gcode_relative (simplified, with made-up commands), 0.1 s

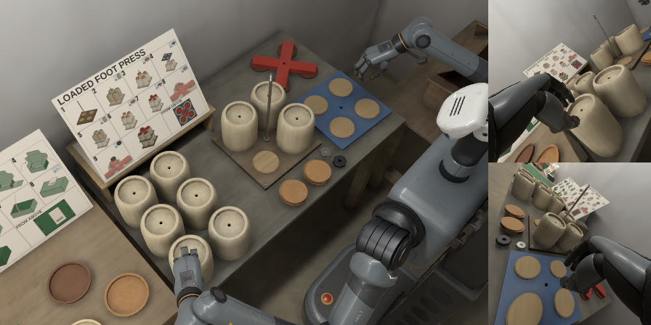R 471 -338 204, 12 13 -98, 61 77 18, 22, tips 17 27 124, 25 67 125, 6 66 124, -13 41 66. L 403 519 190, 38 -24 -90, -76 47 -45, 29, tips 17 -24 124, 26 -70 125, 6 -70 125, -13 -40 67. Base. Camera 0 740 1399, 37 -38 -84, -72 -70 0

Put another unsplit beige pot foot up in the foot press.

T1 G91 G1 X-0.1 Y-0.6 Z0.3 A0.0 B0.0 C0.0 S22.3
T2 G91 G1 X0.3 Y-0.2 Z-2.7 A0.0 B0.0 C0.0 S29.6
